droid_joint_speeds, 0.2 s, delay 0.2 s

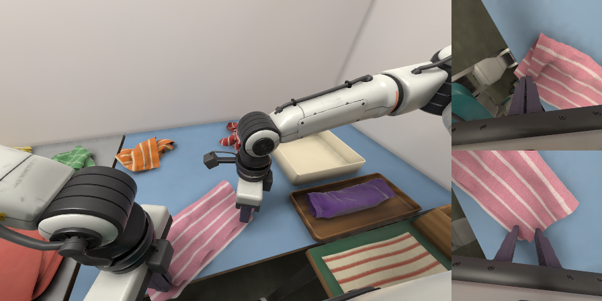R joints 107 38 -112 124 96 -73 18, 353 -132 14, 0 0 -100, 90 -43 0, 36. L joints 131 17 -124 135 -66 50 165, 245 79 32, -7 0 -100, 93 -36 -7, 2. Torso joints 221. Base. Head -15 42. Camera 151 -22 437, 72 -19 -67, -26 -97 0

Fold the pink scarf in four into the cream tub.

[0.00, 0.00, 0.00, 0.00, 0.00, 0.00, 0.00, 0.72, -0.02, 0.04, -0.03, 0.05, -0.07, 0.00, -0.10, 0.97, 0.000, 0.000, 0.000, 0.00, 0.00, 0.00]
